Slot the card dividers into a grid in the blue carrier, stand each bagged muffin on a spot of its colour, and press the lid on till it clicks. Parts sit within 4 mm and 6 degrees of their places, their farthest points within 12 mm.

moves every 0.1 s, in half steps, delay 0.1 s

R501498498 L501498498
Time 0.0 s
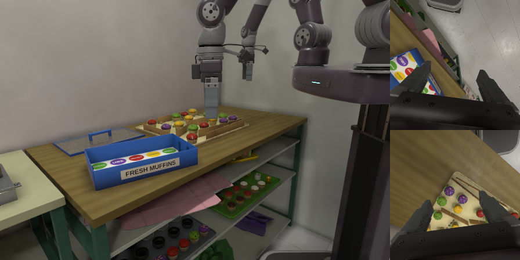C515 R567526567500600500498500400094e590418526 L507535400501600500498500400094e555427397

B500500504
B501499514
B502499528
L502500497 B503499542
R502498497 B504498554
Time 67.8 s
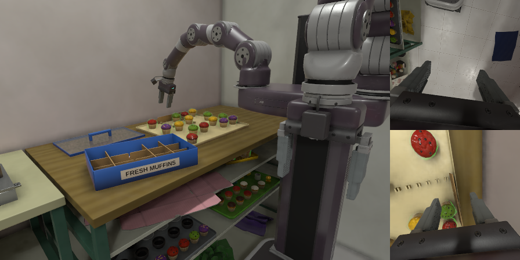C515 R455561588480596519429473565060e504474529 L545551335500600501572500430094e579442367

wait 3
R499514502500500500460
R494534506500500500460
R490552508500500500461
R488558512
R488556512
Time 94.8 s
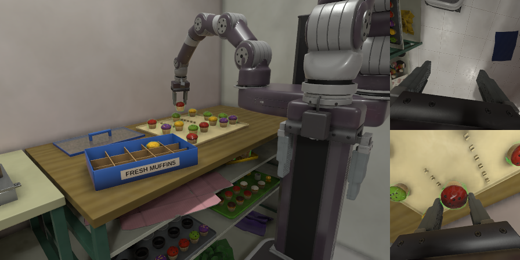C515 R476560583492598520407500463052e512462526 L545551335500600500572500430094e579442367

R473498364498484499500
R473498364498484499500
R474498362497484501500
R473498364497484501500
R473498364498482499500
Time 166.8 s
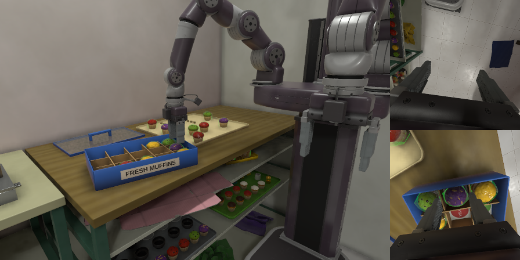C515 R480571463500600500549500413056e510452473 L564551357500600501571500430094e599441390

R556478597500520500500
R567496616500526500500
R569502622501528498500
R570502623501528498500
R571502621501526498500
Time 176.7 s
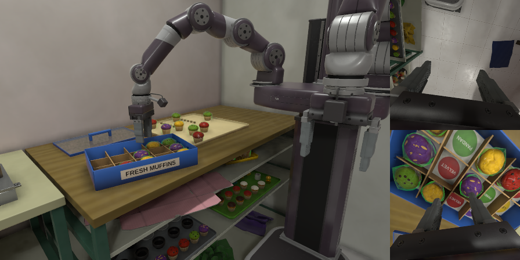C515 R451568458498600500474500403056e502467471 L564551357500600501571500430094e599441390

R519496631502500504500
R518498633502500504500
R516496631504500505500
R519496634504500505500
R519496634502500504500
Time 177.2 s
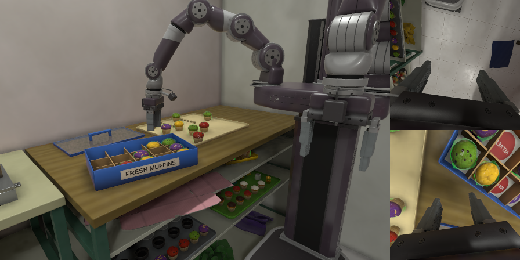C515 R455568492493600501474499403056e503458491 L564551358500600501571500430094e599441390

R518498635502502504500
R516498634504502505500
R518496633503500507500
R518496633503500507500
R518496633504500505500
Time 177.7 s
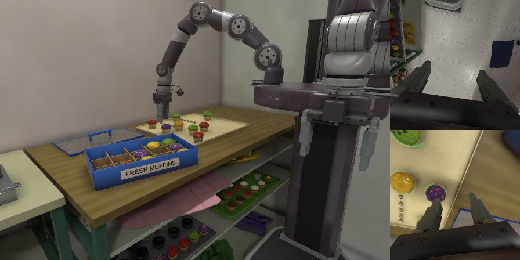C515 R459568527489599502474499403056e507457511 L564551358500600501571500430094e599441390

R516498634504500505500
R516498634504500505500
R516498634503500507500
R518498633
R518496633502500504500
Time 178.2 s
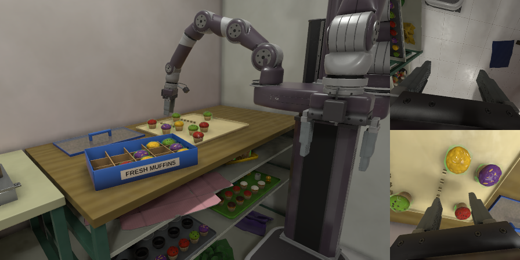C515 R463567562485599503474499403056e513461531 L564551358500600501571500430094e599441389

R517496625504500505500
R515498614503500507500
R513498597
R511498582502502504500
R508498559
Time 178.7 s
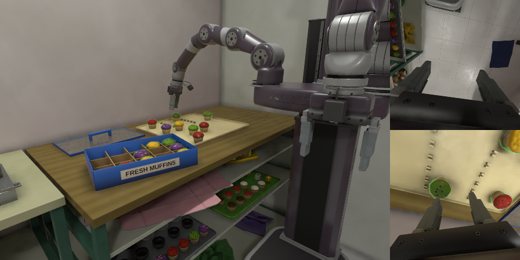C515 R467567591481598504474499403056e518472546 L564551358500600501571500430094e599442389

R506498541503500502500
R504498521
R503498507
hold
hold
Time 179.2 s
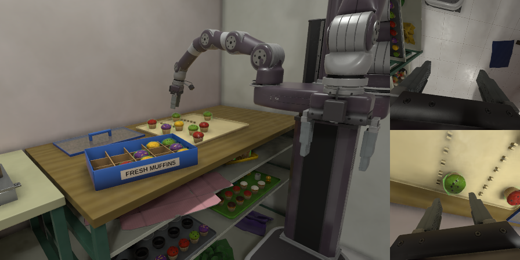C515 R468567599480598506474500403056e520477551 L564551358500600501571500430094e599442389

R501512498499500502504
R499528497
R502542497500500500500
R502546497
R502542497
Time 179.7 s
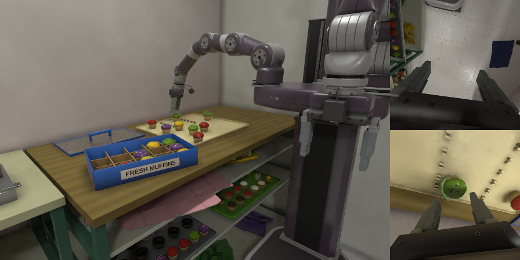C515 R468574599480598505474500403060e519481551 L564551358500600501571500430094e599442389

R501530498
R503516499
hold
hold
hold
hold
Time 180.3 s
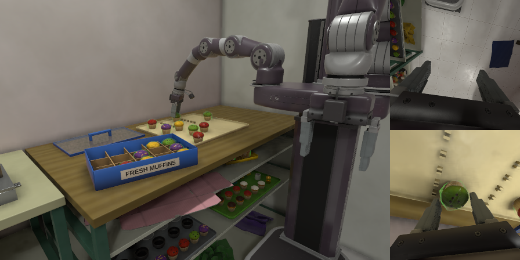C515 R468580599480598505474500403060e518486552 L564551358500600501571500430094e599442389

R503498499500500500497
hold
R503498499500500500497
hold
R501496498500500500497
hold
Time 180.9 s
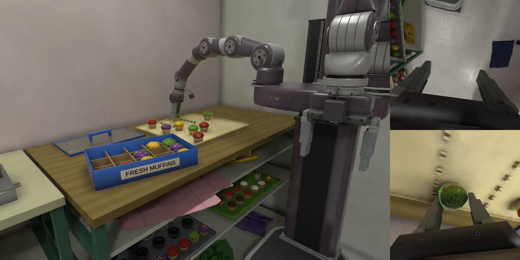C515 R468580599480598505474500403053e518486552 L564551358500600501571500430094e599442389

R502496501500500500497
hold
R503498499
hold
hold
hold
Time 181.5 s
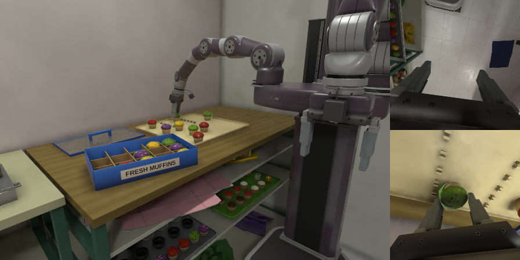C515 R468580599480598505474500403051e518487552 L564551358500600501571500430094e599442389

hold
R503496499
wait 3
R503476499
R503452499
R501426498
R501416491
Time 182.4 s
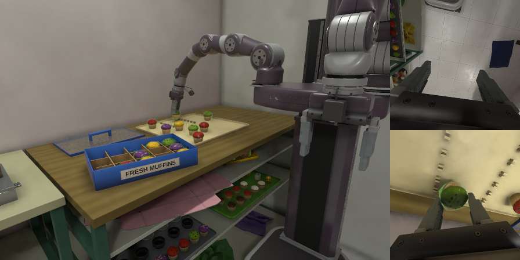C515 R468574598480598505474500404051e519483551 L564551358500600500571500430094e599442389

R493426458
R483448420
R477472388500500500500
R475488372e477440437 Le500500500
R475498365
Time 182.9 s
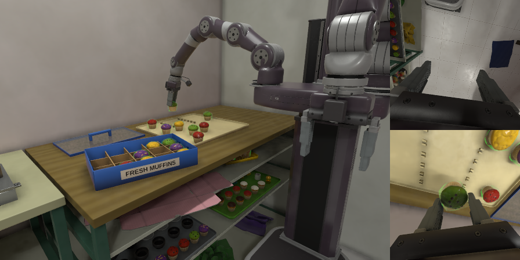C515 R464560580480598506474501404051e518465542 L564551358500600500571500430094e599442389

R473498364
R473498364
R474498362
R473498364
R473498364
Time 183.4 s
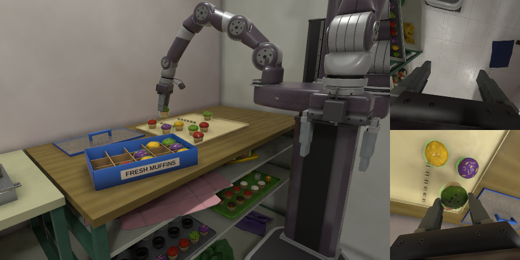C515 R456560545480598506474501404051e512455523 L564551358500600500571500430094e598442389

R474498367
R474498367
R473498364
R472498361
R473498364
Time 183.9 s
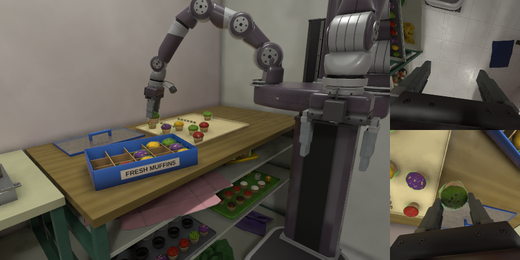C515 R448560510480598506474501404051e507453503 L564551358500600500571500430094e599441390

R473498364
R473498364
R473498364
R473498364
R473500364
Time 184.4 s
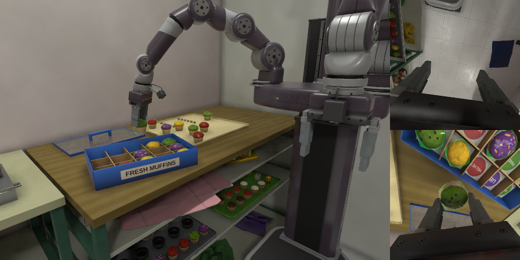C515 R440560474480598506474501404051e504458483 L564551358500600500571500430094e599441390

R475500372
R477500380
R480504399
R485510418
R490514440
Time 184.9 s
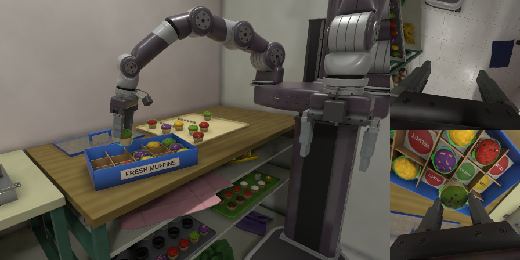C515 R434561444480598506474501404051e502470465 L564551357500600500571500430094e599441390

R493514461
R498508480
R501502494
hold
hold
hold
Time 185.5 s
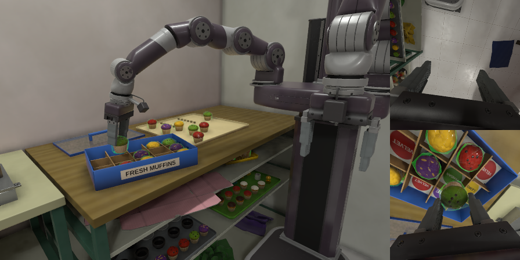C515 R432564437480598505474500404051e501479460 L564551358500600501571500430094e599441390

hold
R502516501
R502536501
R503550502
R503550502
R503542502
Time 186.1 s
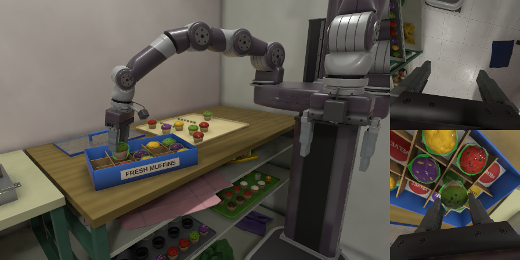C515 R432570437480598505474500404051e500483460 L564551357500600501571500430094e599441390

R502528501
R503512499
hold
hold
hold
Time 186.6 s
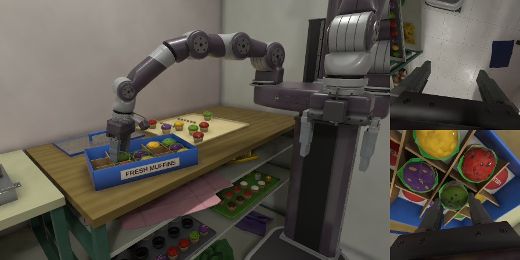C515 R432577437480598505474500404051e499489459 L564551358500600501571500430094e599441390

R503498502500500500504
hold
hold
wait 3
R503476499
R503454502
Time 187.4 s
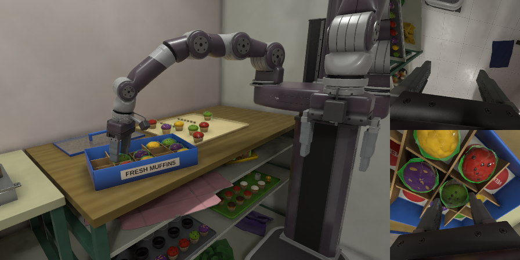C515 R432577437480598505474500404055e499489460 L564551357500600501571500430094e599441390

R509438515
R520438533501500498500
R537454567499500497500
R552476600498500496500
R564492618499500495500
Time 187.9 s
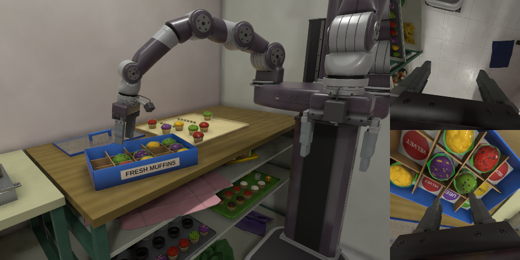C515 R437565447481598505474500403055e501473464 L564551357500600501571500430094e599441390

R566498622
R568500623501500494500
R568500623501500494500
R566502622499502495500e509460569 Le500502500
R566502622499502495500
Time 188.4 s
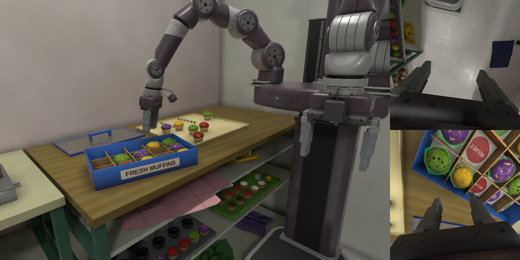C515 R454565478484599504474500403055e506456481 L564551358500600501571500430094e599441390

R567502625501500494500
R568500626501500494500
R568500623500500496500
R566502622500500496500
R568502623500500496500
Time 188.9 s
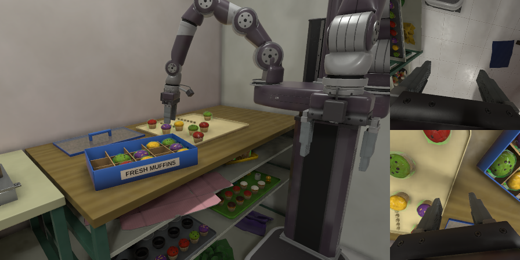C515 R471565510488599502474499403055e511449501 L564551358500600501571500430094e599442390

R568502623500502496500
R567500625501502494500
R568502626501500494500
R568502623500500496500
R568502623500500496500
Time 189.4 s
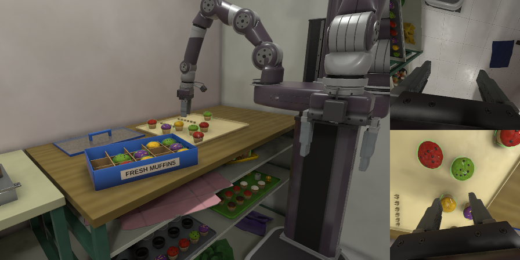C515 R488566542492600501474499403055e519448522 L564551358500600501571500430094e599442390

R568502623501500494500
R569502624501500494500
R568502623500500496500
R566502622500500496500
R564502618501500494500
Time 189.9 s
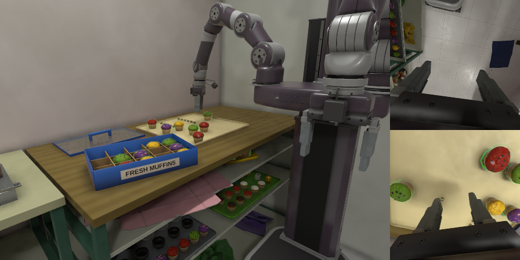C515 R505567574496600500474499403055e530452542 L564551358500600501571500430094e599442390

R560502609
R552502595500502496500
R542500577
R531500556
R523500540
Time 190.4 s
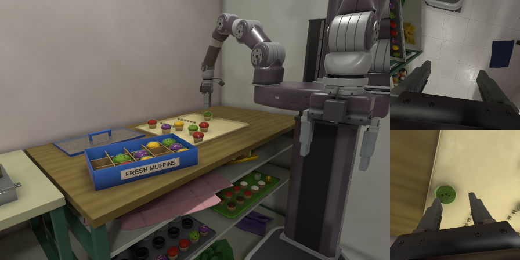C515 R518568598499600499473499404055e539460555 L564551358500600501571500430094e599442389

R514500520
R505498508501500498500
hold
hold
hold
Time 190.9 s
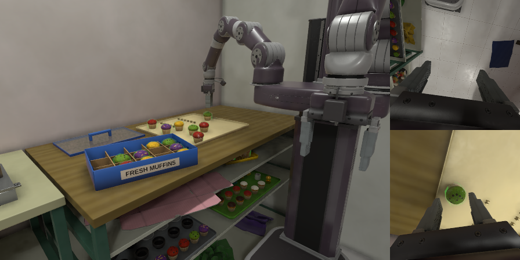C515 R520568602500600500473500404055e541463557 L564551358500600501571500430094e599442390

hold
hold
R501500498
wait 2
R501498498
hold
R501506498500500500504
R501518498
R501534498
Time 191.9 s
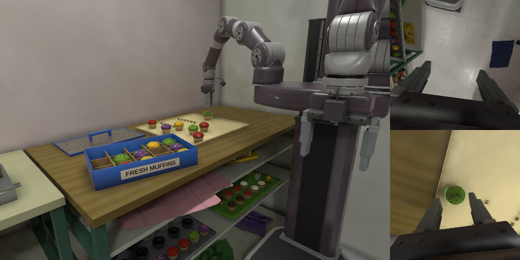C515 R520568602500600500473500404058e541463558 L564551358500600501571500430094e599442390

R501544498
R503542499
R503536499
R503524499
hold
